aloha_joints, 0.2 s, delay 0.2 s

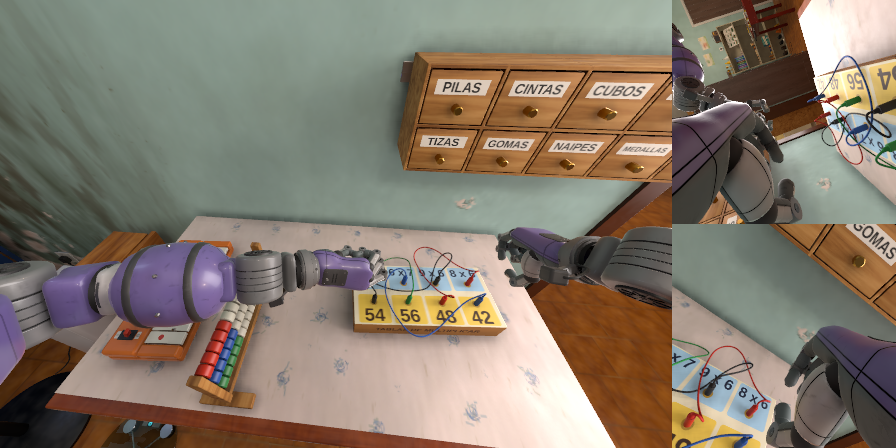R joints 112 86 -106 130 40 -51 64, 449 -306 216, 12 0 -99, 99 0 12, 11, tips 17 28 106, 17 66 108, 7 44 74, -10 40 66. L joints 76 50 -84 125 10 -15 -29, 449 -30 224, 85 -41 -32, 43 90 0, 11, tips 17 -28 106, 18 -66 108, 6 -44 74, -10 -40 66. Torso joints 463. Base. Camera 153 8 595, 72 7 -69, 9 -100 0
[1.324, 0.867, -1.474, 2.177, 0.181, -0.257, -0.502, 0.12, 0.017, -0.028, 0.106, 0.018, -0.066, 0.108, 0.006, -0.044, 0.074, -0.010, -0.040, 0.066, 1.955, 1.495, -1.848, 2.272, 0.704, -0.894, 1.110, 0.12, 0.017, 0.028, 0.106, 0.017, 0.066, 0.108, 0.007, 0.044, 0.074, -0.010, 0.040, 0.066, 0.463, 0.000, 0.000, 0.000]

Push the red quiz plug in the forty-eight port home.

done
